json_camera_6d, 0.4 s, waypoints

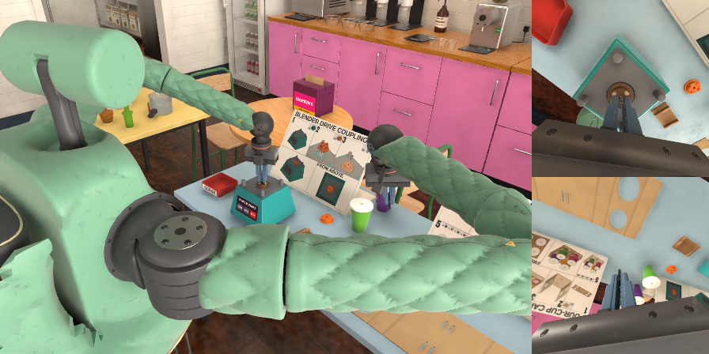R 338 61 1170, 24 69 68, -95 1 32, 4. L -13 4 1531, 2 86 51, 95 14 -26, 9. Base. Camera 946, -1 -86 -51
{"right": {"position": [0.338, 0.061, 1.170], "rotation": [-0.215, 0.721, -0.659, -0.947, 0.011, 0.321], "gripper": 0.004}, "left": {"position": [-0.013, 0.004, 1.531], "rotation": [0.298, -0.492, 0.818, 0.955, 0.139, -0.263], "gripper": 0.009}, "base": [0.000, 0.000, 0.000]}

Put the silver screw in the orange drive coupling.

{"right": {"position": [0.338, 0.061, 1.169], "rotation": [-0.215, 0.721, -0.658, -0.947, 0.011, 0.321], "gripper": 0.000}, "left": {"position": [-0.013, 0.002, 1.529], "rotation": [0.058, -0.511, 0.858, 0.998, 0.017, -0.057], "gripper": 0.000}, "base": [0.000, 0.000, 0.000]}
